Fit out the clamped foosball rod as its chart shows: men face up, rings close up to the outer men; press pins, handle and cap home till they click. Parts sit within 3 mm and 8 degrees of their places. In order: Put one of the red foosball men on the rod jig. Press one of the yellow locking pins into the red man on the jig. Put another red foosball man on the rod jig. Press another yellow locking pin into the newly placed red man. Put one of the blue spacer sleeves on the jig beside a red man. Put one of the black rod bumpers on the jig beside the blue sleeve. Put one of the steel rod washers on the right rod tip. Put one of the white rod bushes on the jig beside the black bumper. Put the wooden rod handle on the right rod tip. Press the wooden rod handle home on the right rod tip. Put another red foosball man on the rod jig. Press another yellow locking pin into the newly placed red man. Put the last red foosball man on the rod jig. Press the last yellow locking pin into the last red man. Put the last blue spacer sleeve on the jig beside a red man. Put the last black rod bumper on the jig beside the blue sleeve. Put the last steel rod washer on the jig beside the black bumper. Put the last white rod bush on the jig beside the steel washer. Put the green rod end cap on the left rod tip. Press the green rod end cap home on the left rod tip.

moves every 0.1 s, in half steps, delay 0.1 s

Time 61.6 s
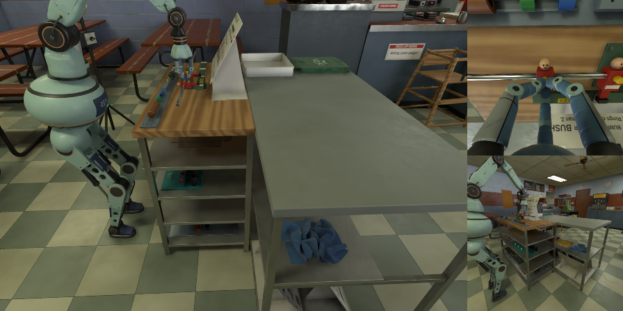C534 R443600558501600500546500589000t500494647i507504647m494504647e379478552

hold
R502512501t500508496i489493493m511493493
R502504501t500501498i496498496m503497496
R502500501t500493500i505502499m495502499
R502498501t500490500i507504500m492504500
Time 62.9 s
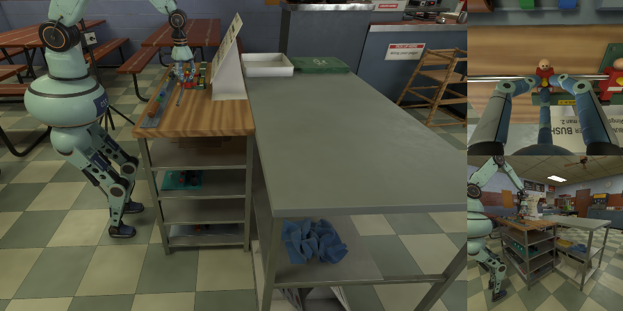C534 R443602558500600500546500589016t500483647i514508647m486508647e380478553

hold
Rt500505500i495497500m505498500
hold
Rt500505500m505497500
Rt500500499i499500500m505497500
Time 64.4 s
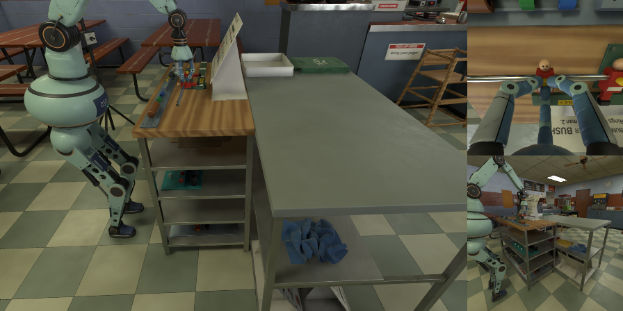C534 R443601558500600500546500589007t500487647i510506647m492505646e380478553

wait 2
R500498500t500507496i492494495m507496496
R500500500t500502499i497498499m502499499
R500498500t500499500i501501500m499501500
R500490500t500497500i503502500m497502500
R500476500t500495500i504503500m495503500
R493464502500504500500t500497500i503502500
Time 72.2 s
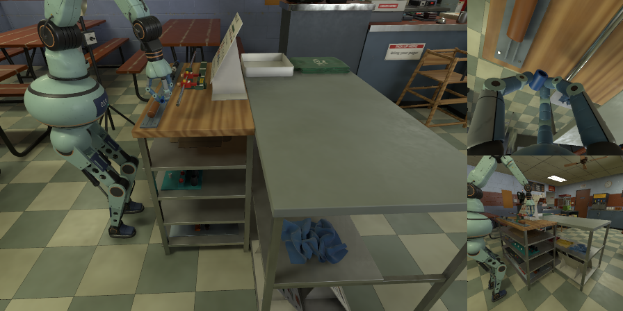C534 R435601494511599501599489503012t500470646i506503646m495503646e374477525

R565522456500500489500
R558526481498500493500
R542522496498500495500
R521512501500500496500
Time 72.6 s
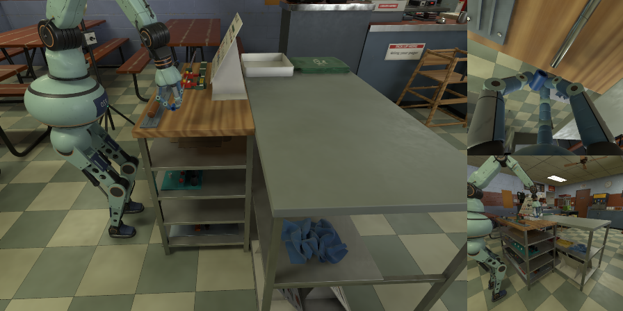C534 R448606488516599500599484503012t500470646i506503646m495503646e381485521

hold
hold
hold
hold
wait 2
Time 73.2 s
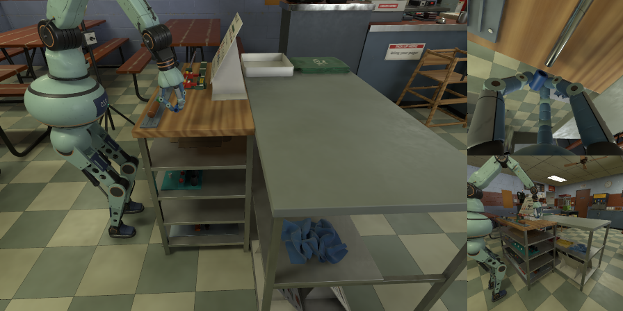C534 R448606488517598501598482503012t500470646i506503646m495503646e382485521

R500502513500502500500
R499502521
R499500521
R500498517502500501500
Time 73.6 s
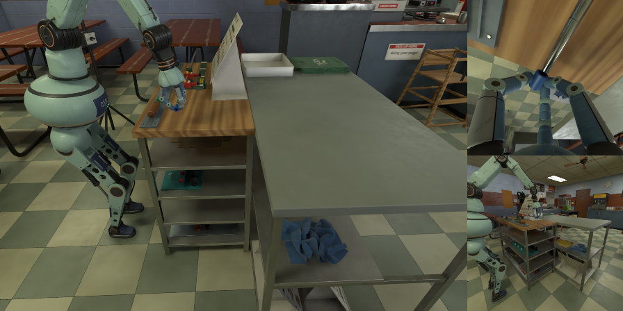C534 R448606492518598500598482502012t500470646i506503646m495503646e382484522

R499500515
R500500513
hold
hold
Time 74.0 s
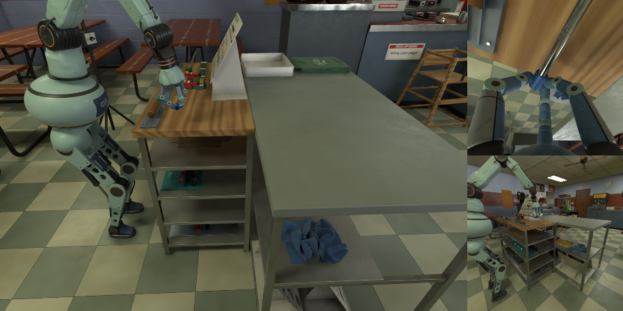C534 R448606494517598501598483502012t500470646i506503646m495503646e381484523

hold
R499502525498500499500
R498502552496500500500
R496502575494500500500
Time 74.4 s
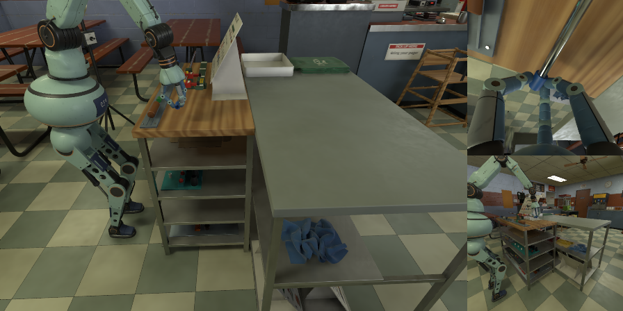C534 R448606499517598500598483502012t500470646i506503646m495503646e381482527

R495502588494502500500
R495502594496502500500
R497502595496500500500
R497502595
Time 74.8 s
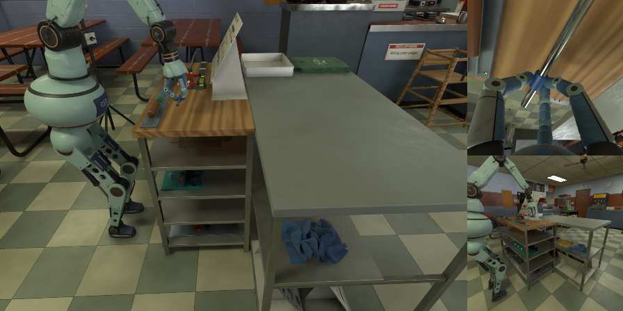C534 R447606516518598496598483502012t500470646i506503646m495503646e380480534

R495502594
R496502590500500500500
R496502586
R497502567
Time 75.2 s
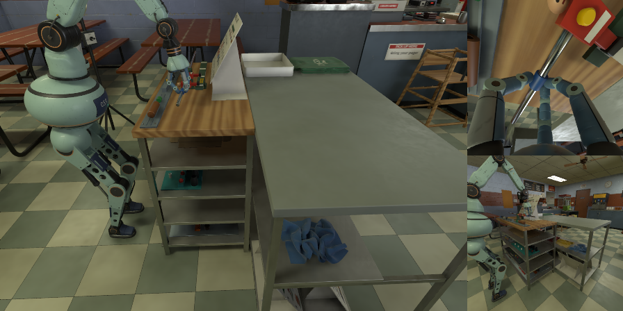C534 R446606539518598494598482503012t500470646i506503646m495503646e379477546

R498502546
R500502523
hold
hold
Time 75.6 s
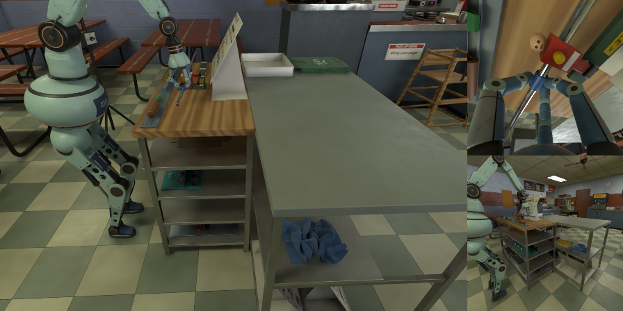C534 R446606545518598495598482503012t500470646i506503646m495503646e379477548

R500502500
hold
Rt500505498i498499497m503499497
Rt500495500i517510501m483510501
Rt500488500i530517501m470517501
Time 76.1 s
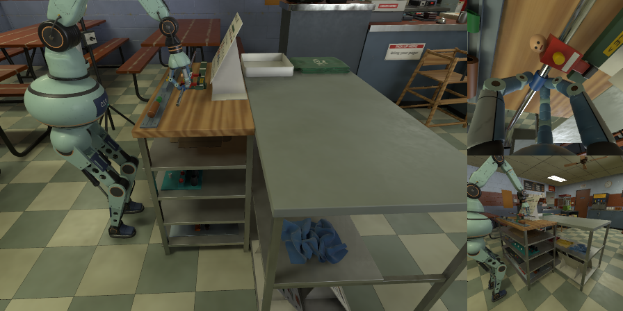C534 R446606545518598495598483503016t500470646i508505645m493505645e379477548

Rt500486501i531517502m468518501
Rt500491500i521512500m479512500
Ri517507500
Ri511504499
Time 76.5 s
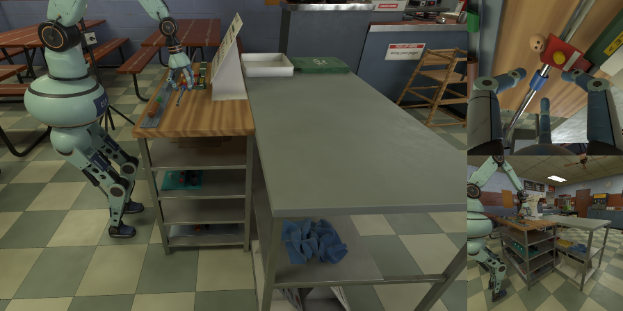C534 R446606545518598495598482502069t500457646i536522647m463521647e379477548

Ri508502499
R500498500
R499494502m501500500
R499484502i505500501
R499474502i504499501
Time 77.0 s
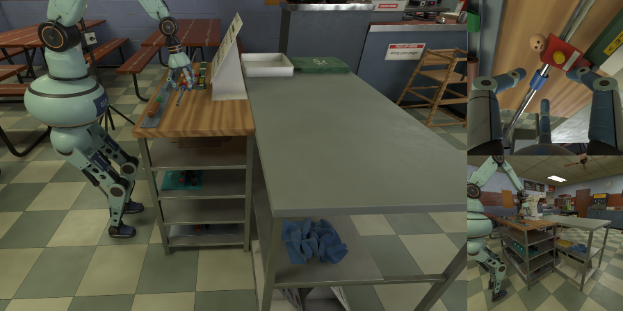C534 R446605545518598495598482502072t500457646i539524646m462522647e378476548

R500458500i501498501
R500450506t500495500i501501500m495502500
R491466541500500504500i499501500
R485490582502500507500
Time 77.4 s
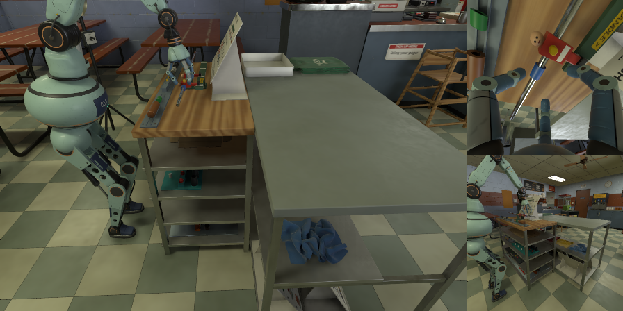C534 R446596547518598495598483502076t500455646i543523646m461523647e372473550

R482502600501500509500
R478502605501500509500
R479502603501500509500
R478502605501498509500
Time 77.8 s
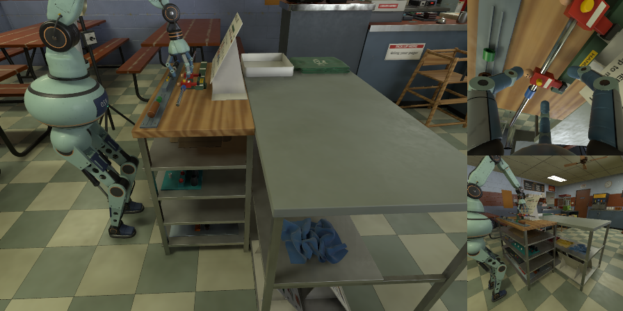C534 R442596566512599495599488502080t500452646i542524646m458524647e372473556

R478502605502498507500
R479502603504500508500
R478502605503500510500
R478502605503500510500
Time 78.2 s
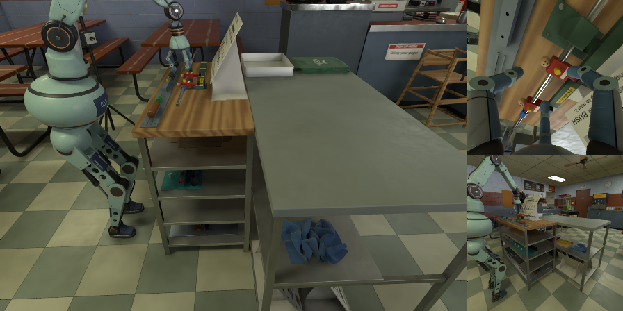C534 R436596592506600496600495503080t500452646i542524646m458524647e374476568

R478504605503500510500
R479504603502500507500
R478506605502498507500
R476510604503498510500
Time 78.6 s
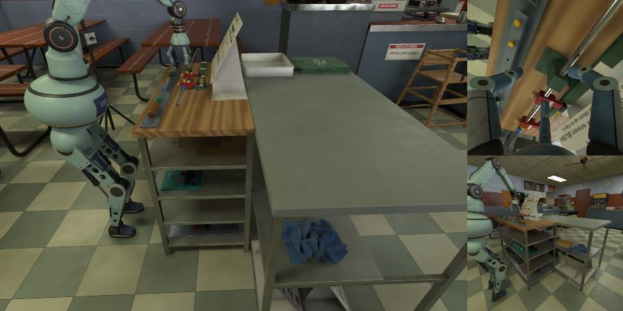C534 R432597613500600496600500502080t500452646i542524646m458524647e375480576

R476514604503500510500
R476518604504500508500
R473520601504500508500
R473524601502500507500
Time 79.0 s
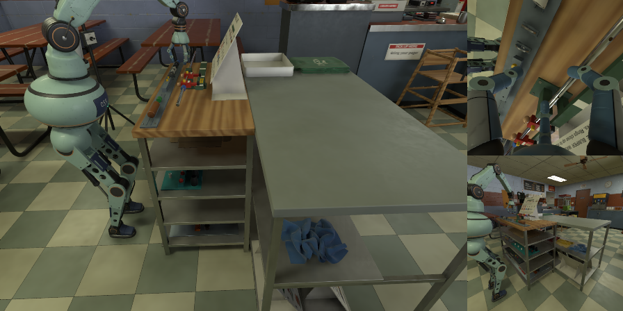C534 R426600639493600497600507503080t500452646i542524646m458524647e377490592

R473526601502500507500
R473528601503500510500
R474528599503500510500
R474528599504500508500
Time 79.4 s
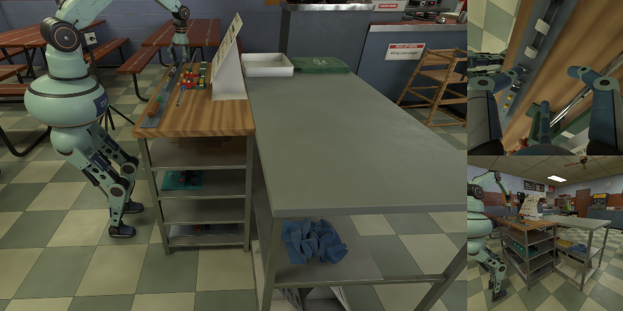C534 R419606661487599498599514503080t500452646i542524646m458524647e378504605

R473528597504500508500
R476526589502498507500
R479522573502500505500
R486516550503500503500
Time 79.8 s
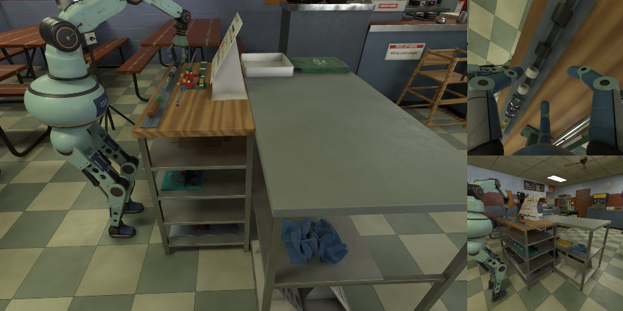C534 R413612681481598498598519504080t500452646i542524646m458524647e377522617

R493506525
R497502508
hold
hold
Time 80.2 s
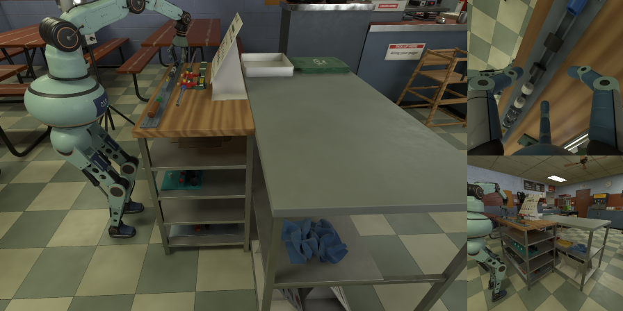C534 R412613686480598499598520504080t500452646i542524646m458524647e377525619

hold
hold
hold
R500520500
R499540502500498500500
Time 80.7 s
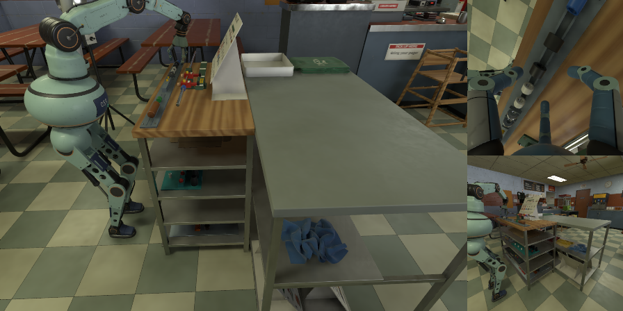C534 R412614686480598500598520504080t500452646i542524646m458524647e377525619

R499544502
R500534500
R500518500
hold
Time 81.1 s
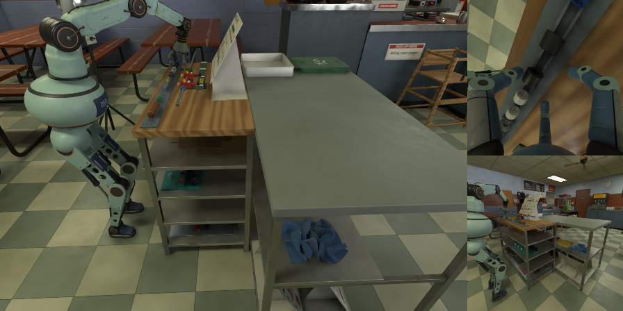C534 R412622686480598499598520505080t500452646i542524646m458524647e378531620

R500500500
Rt500505500i496498500m505498500
hold
Rt500505500i496498500
Rt500499500i496498500m504497500
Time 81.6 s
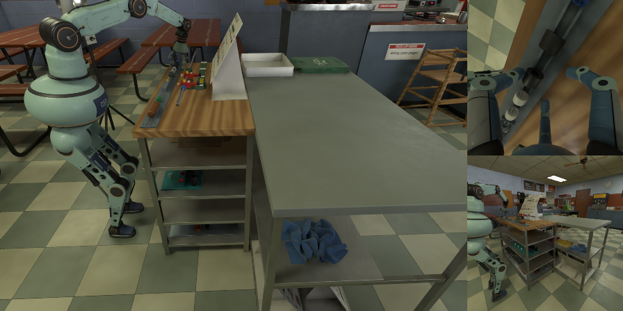C534 R412622686480598499598520505074t500455646i539523646m462522647e377531620

Ri496498500m504497500
Ri496498500m504497500
Ri496498500m504498500
Ri496497500m505498500
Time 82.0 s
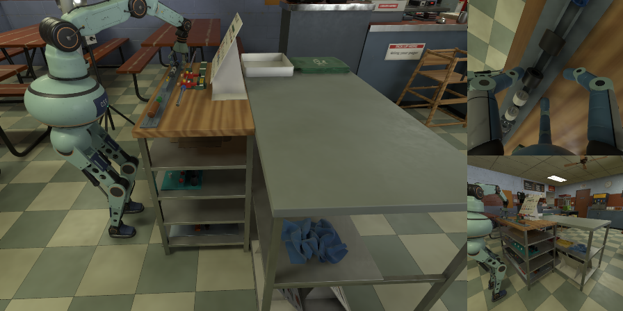C534 R412622686480598499598520505068t500454646i535521647m466519647e378531620

Ri496497500m505498500
Ri496497500m505497500
Ri496498500m504497500
Ri496498500m504497500
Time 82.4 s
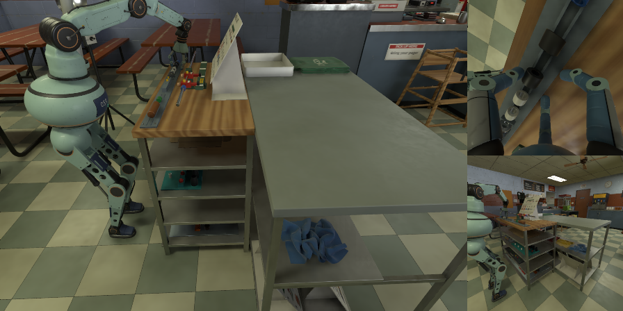C534 R412622686480598499598520505060t500454646i530517647m472516647e377531620

Ri496498500m504497500
Ri496498500m505498500
Ri496498500m505498500
Ri496498500m505498500
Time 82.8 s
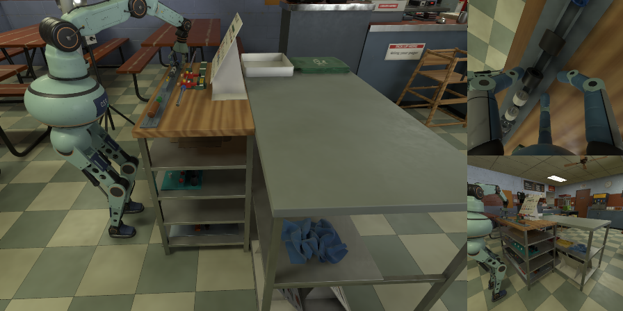C534 R412622686480598499598520505053t500454646i526515647m477514647e377531620

Ri496498500m504497500
Ri496498500m504497500
Ri496498500m504497500
Ri496498500m505497500
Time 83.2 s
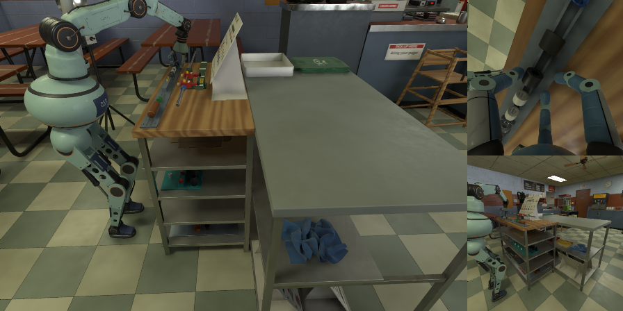C534 R412622686480598499598520505045t500454646i521512647m482511647e377531620

Ri496497500m505497500
Ri496497500m505497500
Ri496497500m505497500
Ri496498500m505497500
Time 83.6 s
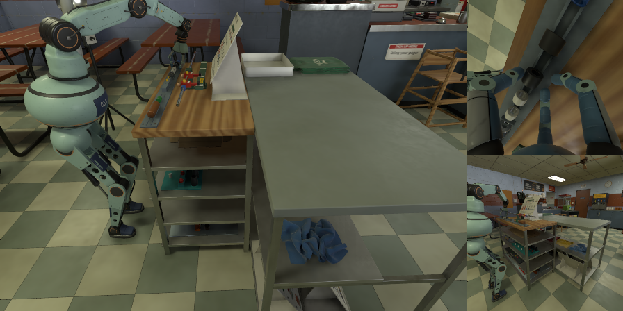C534 R412622686480598499598520505039t500454646i518510647m486508647e377531620

Ri495498500m505497500
Ri495498500m505497499
Ri495497500m505497499
Ri495497500m505497500
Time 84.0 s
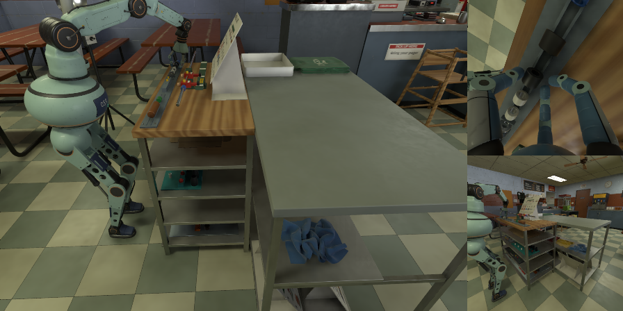C534 R412622686480598499598520505029t500454646i512507647m493504646e377531620

Ri495497500
Ri495497500
Ri495497499
Rt500502500i497498498m504498498
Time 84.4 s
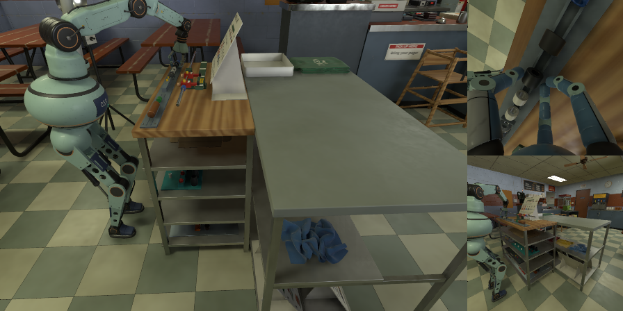C534 R412622686480598499598520505025t500454646i508504648m494502648e377531620

Rt500506499i493496495m509496495
Rt500510498i488494492m514494491
Rt500512498i485493491m516493490
hold
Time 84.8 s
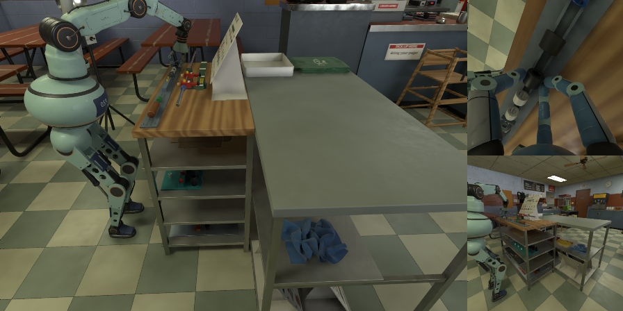C534 R412622686480598499598520505019t500458646i507502646m496500646e377531620

Rt500510499i485494492
Rm516494491
hold
R497502501i485494491m516493490
R496502500
R496502500
hold
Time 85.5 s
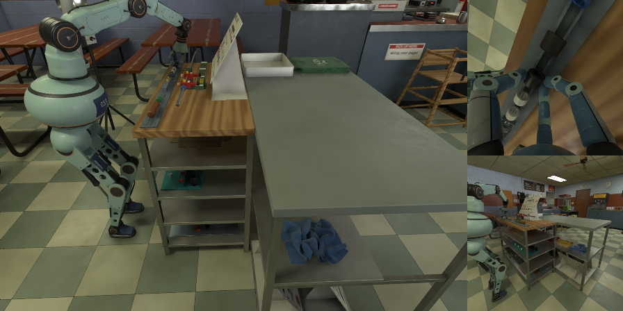C534 R411622686480598499598520505018t500459646i507501646m497500647e377530620

hold
R500500500
R500496500
R500474500t500510498i484494491m517493490
R500446500
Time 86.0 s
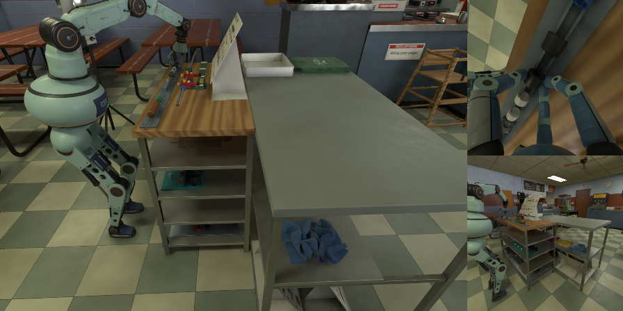C534 R411622686480598499598520505018t500459646i507501646m497500647e377528620

R498418499499500497500
R500402496500500496500t500510498i483493490
R504404478500500496500t500511498m517492489
R508414454500500496500
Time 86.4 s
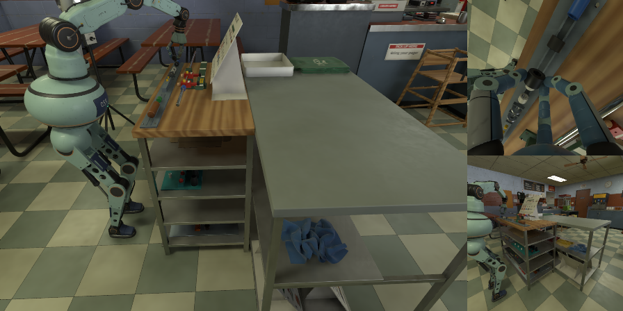C534 R411603686483598499598517505018t500459646i507501647m497500647e375515616

R514446426500500496500
R518476406500500496500
R519494398500500496500
R519498396500500496500
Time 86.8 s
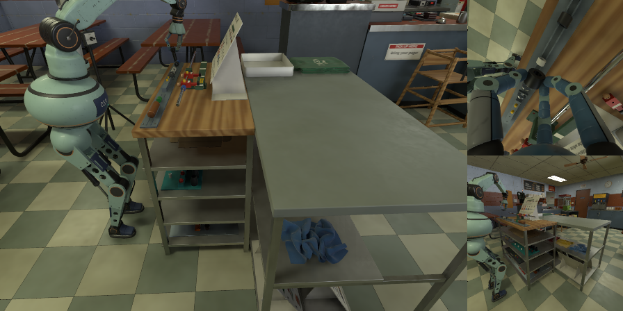C534 R415593668486599500599514505018t500460646i507501647m497500647e374496602

R521500397500500496500
R521500397500500496500
R519500396498502495500
R520500394498502495500
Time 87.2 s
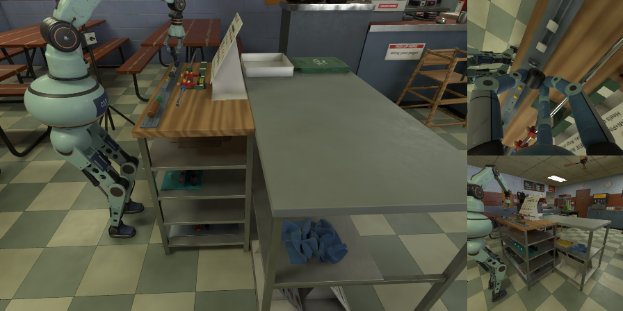C534 R419593648490599501599510505018t500460646i507501647m497500647e374487592

R521500397500500496500
R522500395500500496500
R519500396500500496500
R519500398500500496500
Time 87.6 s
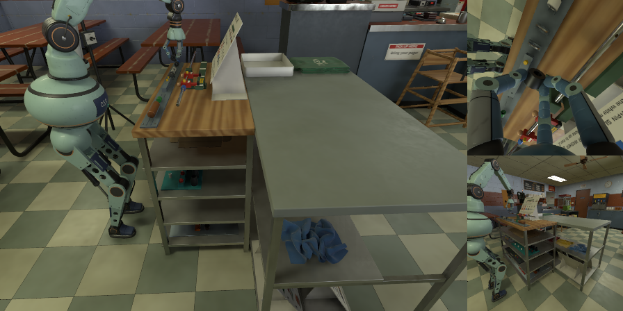C534 R424593622494600501600506504018t500460646i507501647m497500647e372478577

R519498396498500495500
R521498397498500495500
R520500399500500496500
R520500399500502494500i482493490
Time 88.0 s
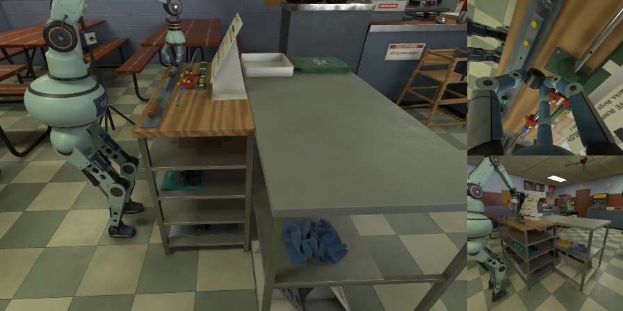C534 R428593599497600501600503504018t500460646i507501647m497500647e371474566

R519500396
R520500399498500495500
R521500397498500493500
R522500395
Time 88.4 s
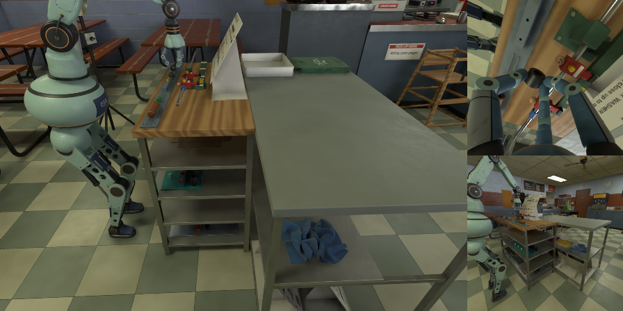C534 R433593576501600501600499504017t500460646i507501647m496500648e369471557

R521500397500500496500
R521500397498500493500
R519500396
R521500397500502496500
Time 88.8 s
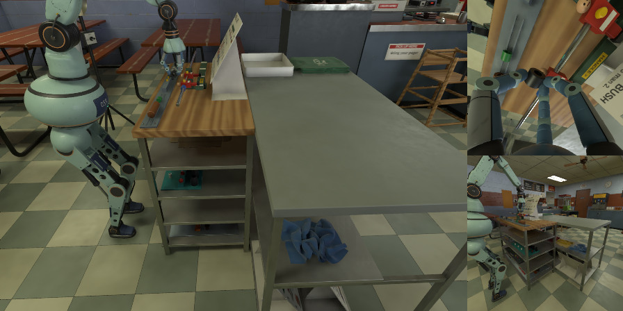C534 R437593553505600501600495504017t500460646i507501647m496500648e370471549

R523500398500502494500
R522500395498500493500
R519500396498500495500
R520500399500500496500
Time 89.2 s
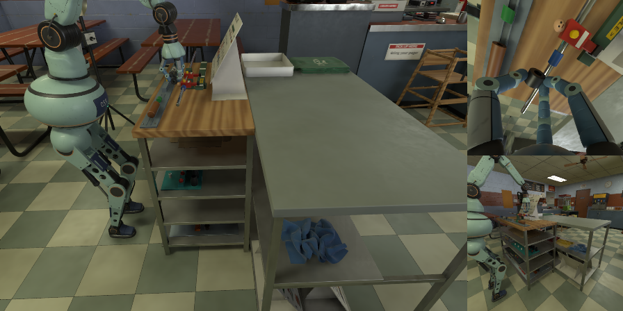C534 R442593530509600502600491503017t500460646i507501647m496500648e372473540

R521500397500500496500
R521500397498500495500
R521500397498502493500
R520506401
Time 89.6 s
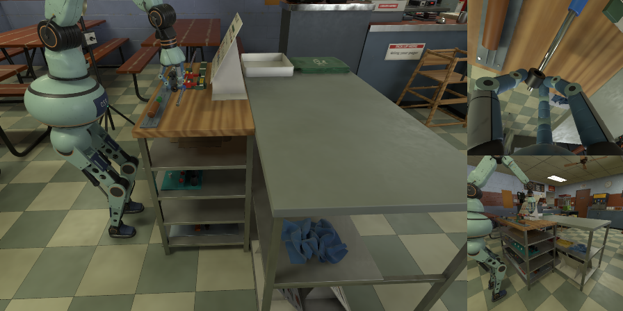C534 R446593510512599502599488503017t500460646i507501647m496500648e375476533

R517530414500500494500
R514552435500500494500
R507554464498500495500
R502546490
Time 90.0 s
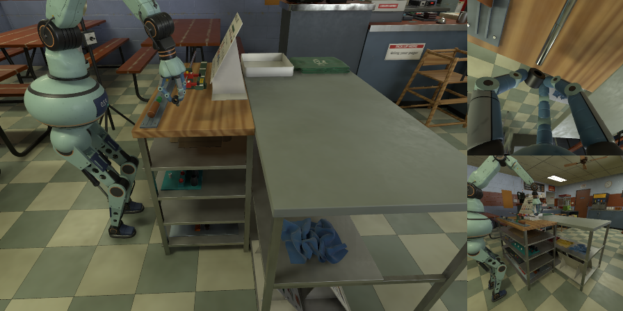C534 R450601490516599503599484503017t500460646i507501647m496500648e381484521

R500524500
R499508502
hold
hold
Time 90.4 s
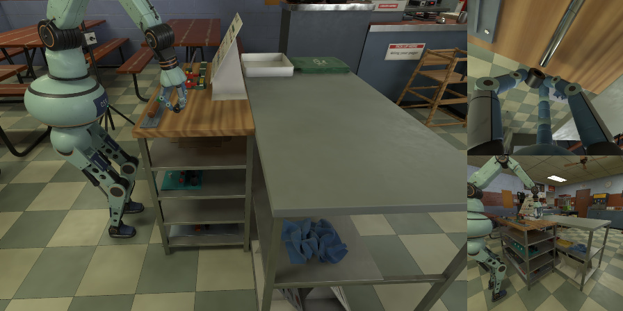C534 R450606489517599502599483503017t500460646i507501647m496500648e382486521

hold
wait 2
R498498510503496499500
R497496520507494498500
R497498520504494500500
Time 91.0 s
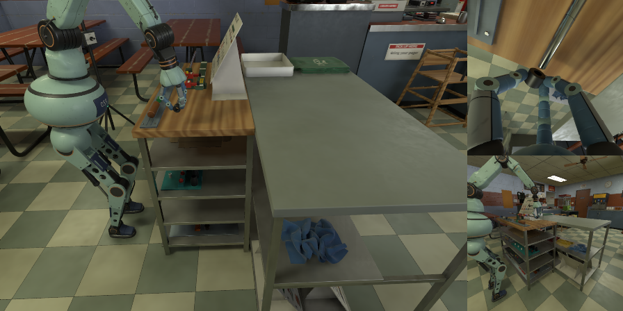C534 R450605491517598503598483505017t500460646i507501647m496500648e382485521

R498500516
R499500515
R500500513
hold
